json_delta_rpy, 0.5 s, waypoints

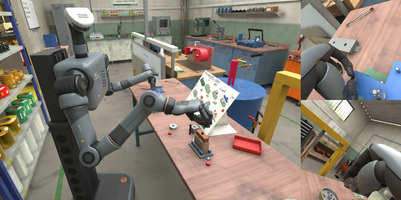R 607 -339 1117, 63 -14 -77, 75 -16 64, 0, tips 17 41 123, 24 52 125, 6 50 124, -13 41 61. L 394 586 891, 1 0 -100, -24 -97 0, 1, tips 18 -33 108, 25 -55 110, 6 -45 65, -14 -43 58. Base. Camera 426 -886 1485, -3 90 -44, 100 3 -3

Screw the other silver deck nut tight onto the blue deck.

{"right": {"position": {"x": 0.4, "y": -0.3, "z": -0.3}, "rotation": {"roll": 0.0, "pitch": 0.1, "yaw": 0.1}, "thumb": {"thumb_x": 0.2, "thumb_y": 2.6, "thumb_z": -1.1}, "index": {"index_x": 0.0, "index_y": -2.0, "index_z": -1.0}, "middle": {"middle_x": 0.0, "middle_y": -1.3, "middle_z": -0.7}, "ring": {"ring_x": 0.0, "ring_y": 0.0, "ring_z": -0.1}}, "left": {"position": {"x": 4.6, "y": -0.4, "z": -1.4}, "rotation": {"roll": 0.1, "pitch": 0.3, "yaw": -40.9}, "grip": 0.00, "thumb": {"thumb_x": 1.2, "thumb_y": -9.3, "thumb_z": -4.0}, "index": {"index_x": -1.0, "index_y": 8.8, "index_z": -5.6}, "middle": {"middle_x": 0.0, "middle_y": 0.0, "middle_z": -1.0}, "ring": {"ring_x": 0.0, "ring_y": -0.4, "ring_z": -1.0}}, "base": {"forward": 0.1, "left": 0.0, "turn_left": 0.0}}
